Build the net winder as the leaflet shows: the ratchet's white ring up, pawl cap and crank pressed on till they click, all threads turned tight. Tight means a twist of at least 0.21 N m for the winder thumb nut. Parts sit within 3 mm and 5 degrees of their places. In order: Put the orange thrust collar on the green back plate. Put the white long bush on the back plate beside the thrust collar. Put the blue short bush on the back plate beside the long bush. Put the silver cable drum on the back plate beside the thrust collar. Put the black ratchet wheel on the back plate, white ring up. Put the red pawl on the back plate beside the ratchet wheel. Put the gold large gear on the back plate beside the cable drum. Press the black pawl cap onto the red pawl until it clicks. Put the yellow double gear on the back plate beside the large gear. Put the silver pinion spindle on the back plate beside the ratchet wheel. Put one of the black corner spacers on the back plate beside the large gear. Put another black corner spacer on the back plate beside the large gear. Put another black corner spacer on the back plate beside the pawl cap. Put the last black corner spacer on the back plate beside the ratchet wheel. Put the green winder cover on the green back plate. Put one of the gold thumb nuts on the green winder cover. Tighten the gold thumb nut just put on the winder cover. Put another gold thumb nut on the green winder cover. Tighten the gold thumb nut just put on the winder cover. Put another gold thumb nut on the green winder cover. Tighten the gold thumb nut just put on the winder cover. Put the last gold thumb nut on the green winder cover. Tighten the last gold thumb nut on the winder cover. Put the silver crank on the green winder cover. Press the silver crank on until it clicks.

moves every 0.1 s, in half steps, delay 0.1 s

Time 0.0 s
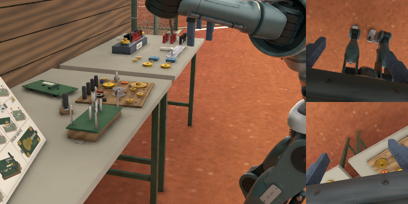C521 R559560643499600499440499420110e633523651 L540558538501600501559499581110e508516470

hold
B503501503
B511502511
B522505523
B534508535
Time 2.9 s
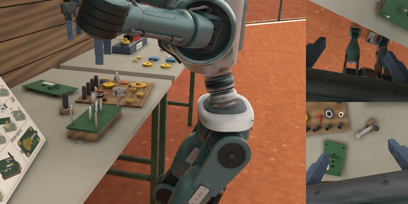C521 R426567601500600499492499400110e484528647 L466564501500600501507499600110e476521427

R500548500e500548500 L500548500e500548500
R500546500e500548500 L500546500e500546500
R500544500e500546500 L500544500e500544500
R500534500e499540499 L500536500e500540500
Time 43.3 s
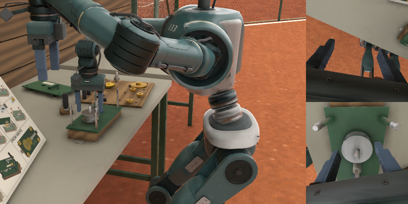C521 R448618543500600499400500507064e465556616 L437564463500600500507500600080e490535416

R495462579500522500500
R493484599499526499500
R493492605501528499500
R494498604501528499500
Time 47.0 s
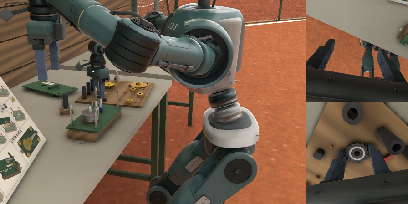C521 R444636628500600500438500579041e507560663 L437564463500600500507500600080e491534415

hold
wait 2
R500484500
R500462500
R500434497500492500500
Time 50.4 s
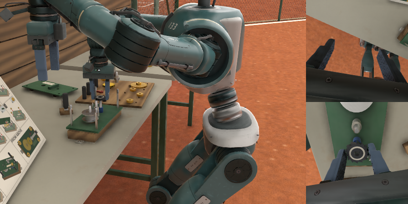C521 R454617565500600500400500507041e475554637 L437564463500600500507500600080e491534415

R500526500
R500532500
R500528500
R500522500
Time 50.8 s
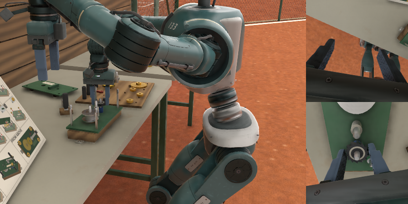C521 R454622565500600500400500507041e475557636 L437564463500600500507500600080e491534415

hold
R500504500
hold
hold
R501502501500500500510
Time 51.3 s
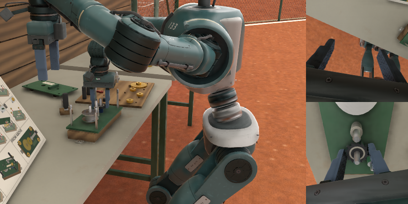C521 R454624565500600500400500507041e475558636 L437564463500600500507500600080e491534415

R501502501500500500507
R500500500
hold
R499490499
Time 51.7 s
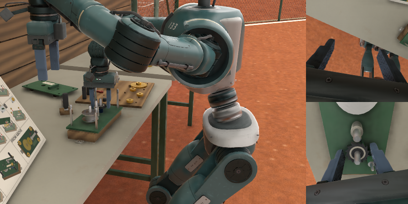C521 R454625565500600500400500507048e475558636 L437564463500600500507500600080e491534415

R500472500
R499450504500506500500
R498428511500516500500
R496426531500530500483
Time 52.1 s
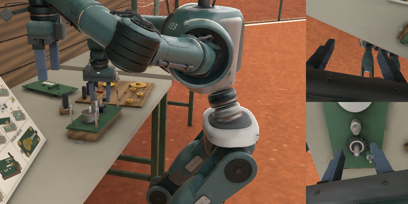C521 R454617566500600500400500510048e475555637 L437564463500600500507500600080e491534415

R490440564500544500500
R488464590500552500500
R487482602500554500500
R486494604500554500500e565492560
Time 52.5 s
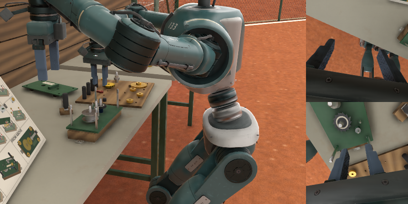C521 R452606580500600500409500542031e483550646 L437564463500600500507500600080e491534415

R484500603501552499500
R484500605500554500500
R486500604500554500500
R486500604501554501500
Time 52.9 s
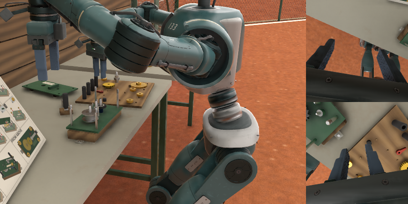C521 R449605603500600499433501574031e497550658 L437564463500600500507500600080e491534415

R484500603503552500500
R486508604501554499500
R486520601500554500500
R487540588501552501500
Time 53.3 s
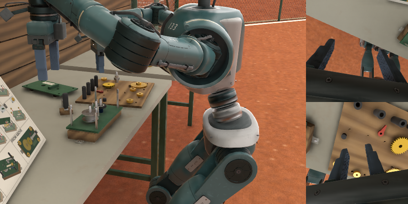C521 R447607625500600500466501594031e509551665 L437564463500600500507500600080e491534415

R489564574501554501500
R492580553501552501500
R497586533500548500500e501512501
R499576516500540500500
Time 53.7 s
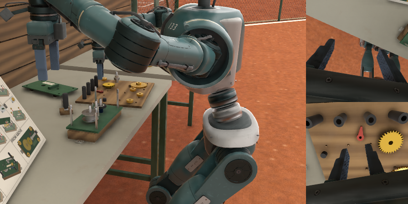C521 R445621639500600500505500600031e514555667 L437564463500600500507500600080e491534415

R497554506501528501500
R499532501501516501500
R500514500
R500502500500502500500
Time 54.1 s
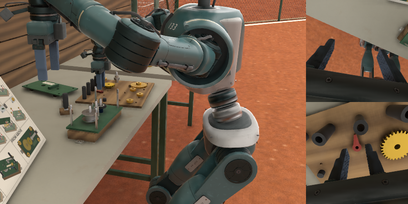C521 R445631640500600500523500597031e513557666 L437564463500600500507500600080e491534415

hold
R499500499
R500506497
R501518499500498500500
R503524500
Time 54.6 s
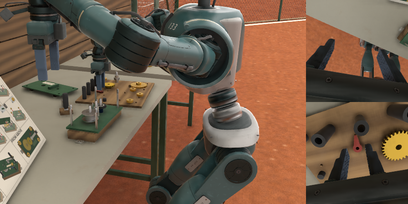C521 R444632640500600500523500597031e513557666 L437564463500600500507500600080e491534415

R503524500
R500516500
R500508500
hold
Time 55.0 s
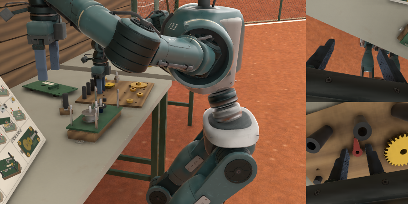C521 R445636640500600500523500597031e512558666 L437564463500600500507500600080e491534415

R500500500
R500500500500500500469
hold
hold
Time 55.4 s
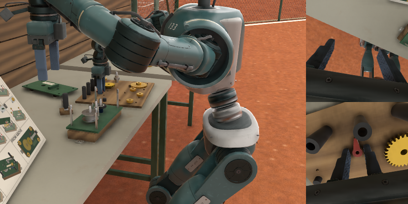C521 R445636640500600500523500597021e512559666 L437564463500600500507500600080e491534415

hold
hold
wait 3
R500482500
R500466500500498500500
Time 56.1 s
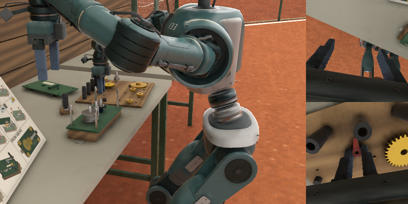C521 R445636640500600500523500597016e512559666 L437564463500600500507500600080e491534415

R499452499500488500500
R500446497499476499500
R500440494499466499500
R500440489500464500500
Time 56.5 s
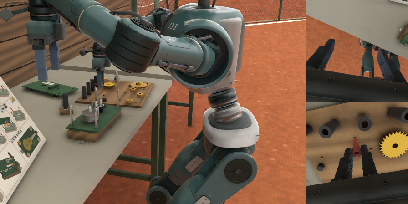C521 R445626640500600500511500599016e513556666 L437564463500600500507500600080e491534415

R499442483500464500500
R502442477500462500500
R503446467500462500500
R503454459500464500500
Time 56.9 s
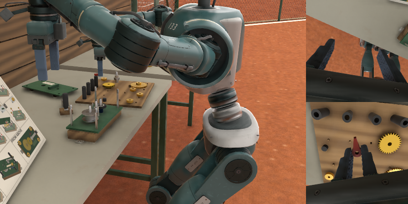C521 R445613636500600500483500599016e514554666 L437564463500600500507500600080e491534415

R502464450499464499500
R505476445499464499500
R506484440500462500500e477488490
R506492437500462500500e470490486
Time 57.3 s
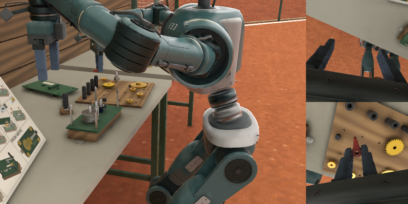C521 R446606625500600500457500590016e510552665 L437564463500600500507500600080e491534415

R506498437500464500500e468496484
R506500437499464499500e467498483
R505500439499464499500e470494483
R505500436500464500500
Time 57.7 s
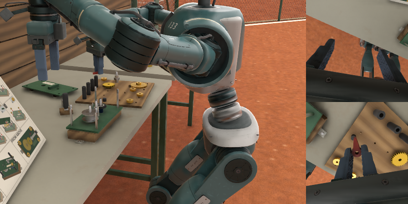C521 R447605611500600500434501575016e504550662 L437564463500600500507500600080e491534415

R505500436500464500500
R505496436497462500500
R506500440497464500500
R506500437500464500500
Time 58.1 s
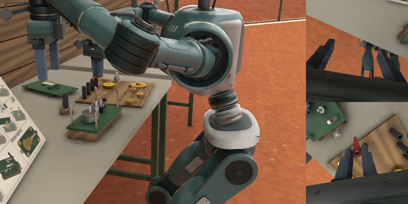C521 R448605598500600499416501555016e496549657 L437564463500600500507500600080e490535416

R506502437500464500500
R506502437500462500500
R505502439499464501500
R505506439499464501500
